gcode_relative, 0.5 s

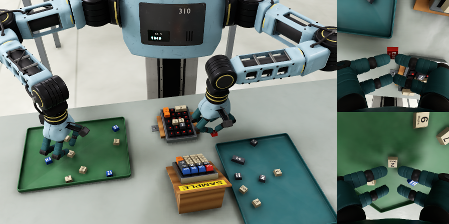R 422 -307 23, -2 -7 -100, 94 -33 0, 14, tips 19 -15 109, 19 15 109, -19 15 109, -19 -15 109. L 356 117 46, -7 -2 -100, 32 -95 -1, 5, tips 19 10 109, 19 -11 109, -19 -7 106, -19 8 107. Base. Camera 1044 -3 781, -72 -1 -70, -1 100 0

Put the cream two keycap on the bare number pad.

T1 G91 G1 X0.0 Y-0.3 Z-0.1 A0.0 B0.0 C0.0 S14.1
T2 G91 G1 X-3.4 Y-53.4 Z-3.4 A0.0 B0.4 C54.0 S0.0
T2 M100 (thumb) 0.0 1.0 1.2
T2 M100 (index) 0.0 -1.0 1.0
T2 M100 (middle) 0.0 -0.6 1.4
T2 M100 (ring) 0.0 0.5 1.4
